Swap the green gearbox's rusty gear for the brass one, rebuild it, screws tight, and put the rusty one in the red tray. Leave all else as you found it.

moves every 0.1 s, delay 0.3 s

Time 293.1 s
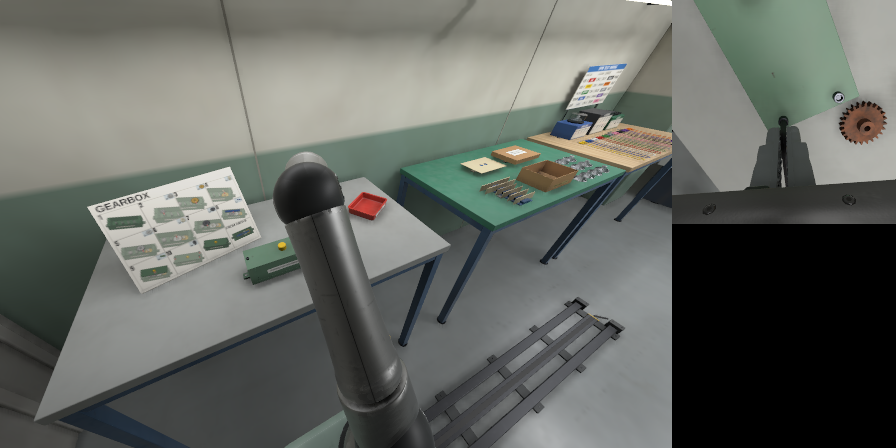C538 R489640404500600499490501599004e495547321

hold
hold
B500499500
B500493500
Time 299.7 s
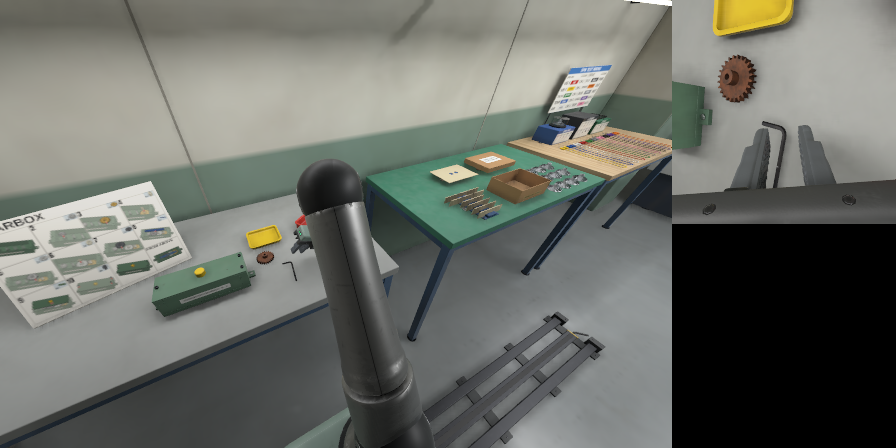C538 R467653401442581509569542559036e502548326

R479501501524453482500e481503493
R479501501521453482500
R479501502519452482500
R479501502517451481500
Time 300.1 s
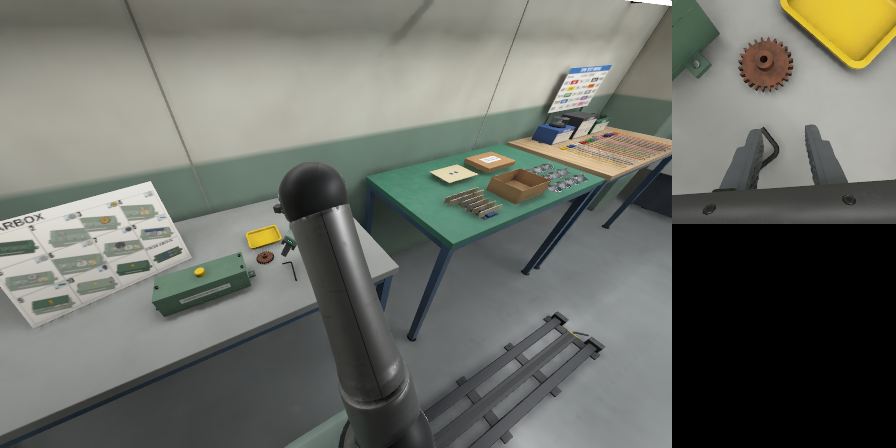C538 R458653402458590511517496598036e496548323

R479501501514450481500
R479500501512450481500
R479501502510450481500
R479501501507451481500
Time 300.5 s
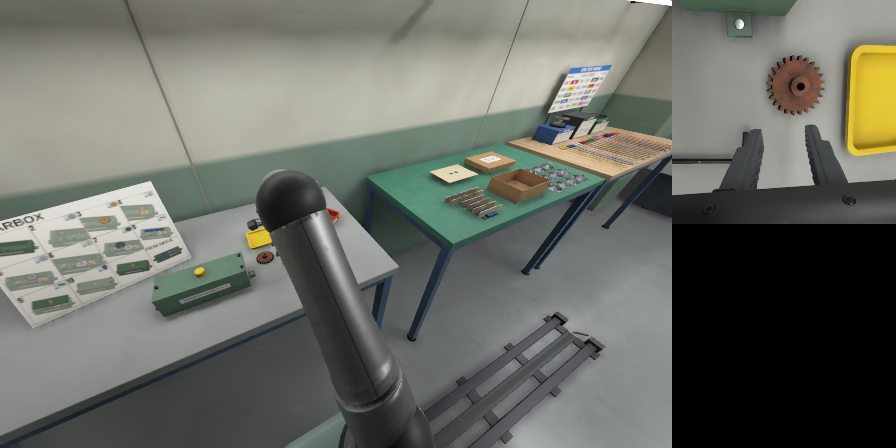C538 R449653402476596513442475578036e488550321

R484506502504460484500
R488510501502471489500
R494507501501484494500
R498502500
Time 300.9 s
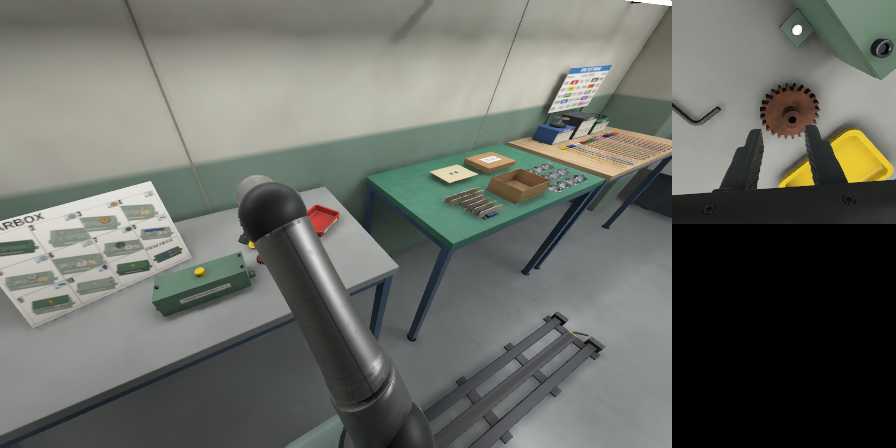C538 R440654403494599515401492513036e481555322

hold
hold
R501506500
R501511500
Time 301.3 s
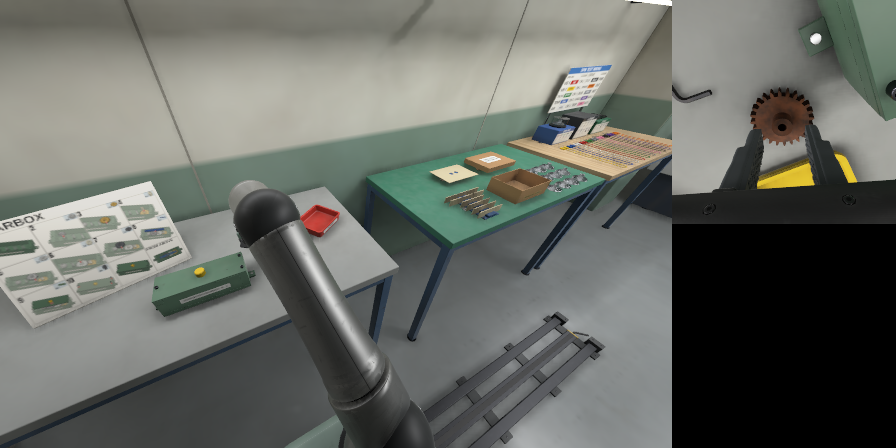C538 R437657403499599515400500492036e477559323

R501512500
R501510500
hold
hold
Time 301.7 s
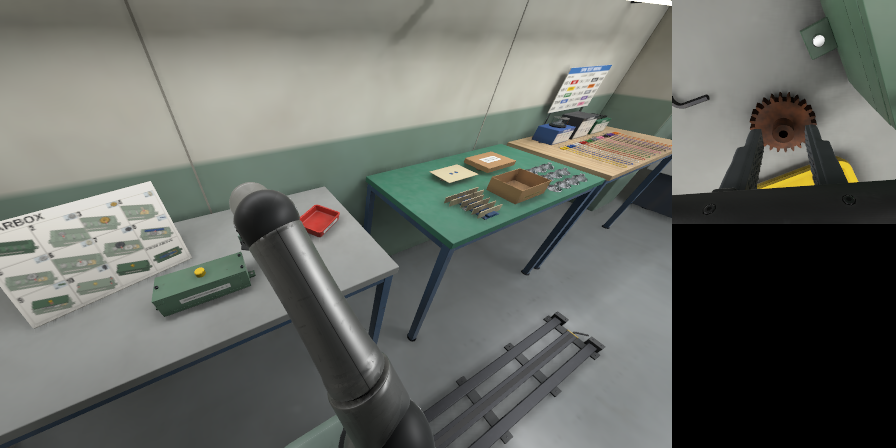C538 R438660403499599515400500493036e477560324

R499500500501500500464
hold
R500500500500500500500
hold
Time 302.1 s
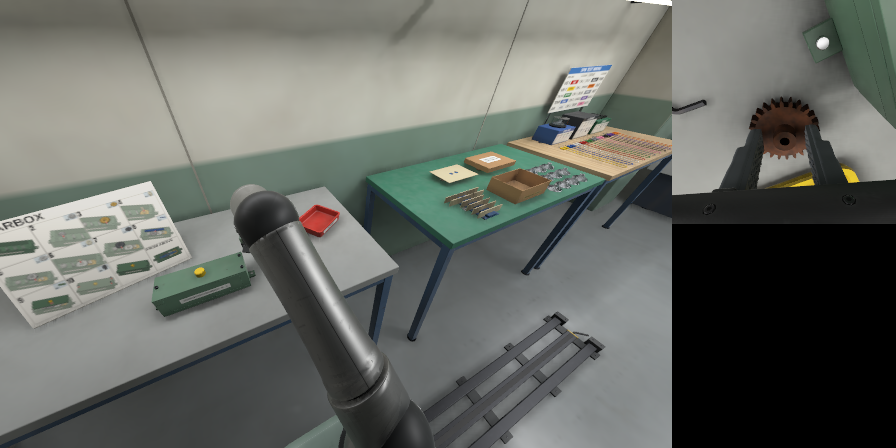C538 R438662403499599515400500493036e477561324

R500498500
R500489500
R501478502
R509471509
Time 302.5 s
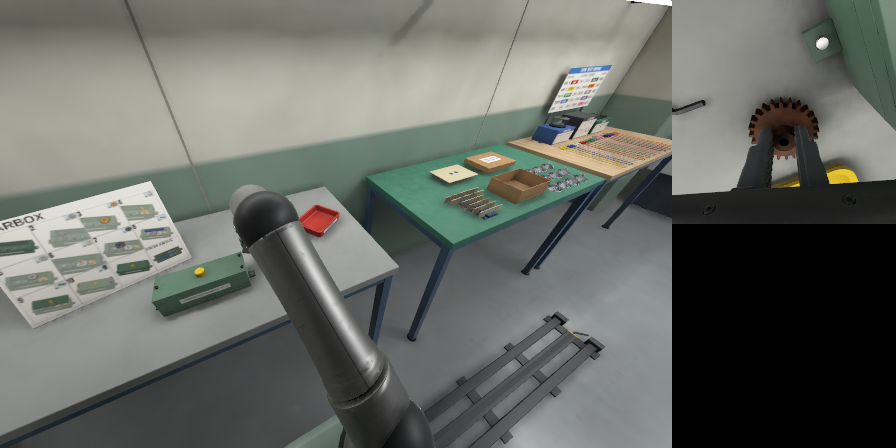C538 R438662403499599516400500493018e477560324

R518471518
R528480528
R534492534
R537499537
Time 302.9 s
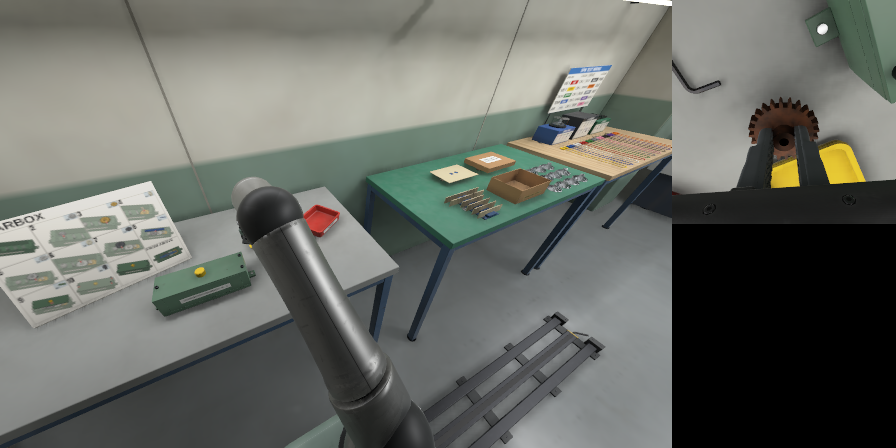C538 R441652406499599516400500493018e479558323

R537498537
R537498537
R537498537
R538498538
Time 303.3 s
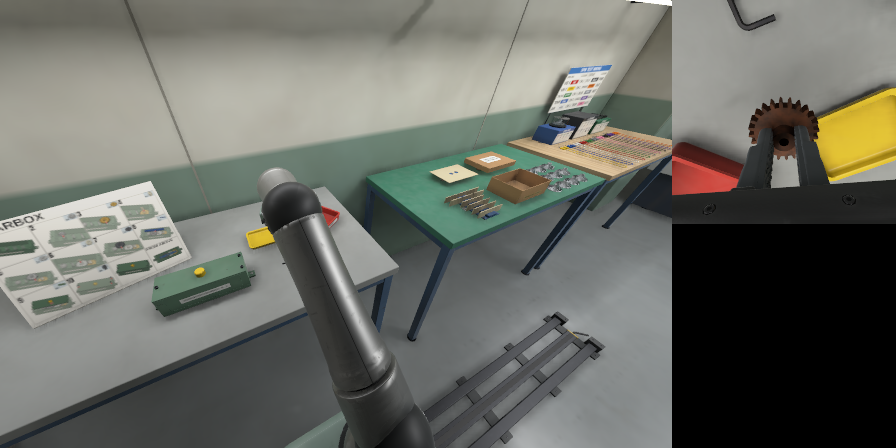C538 R455649421499599515400500493018e486560331

R537498537
R535498535
R531499531
R521506522
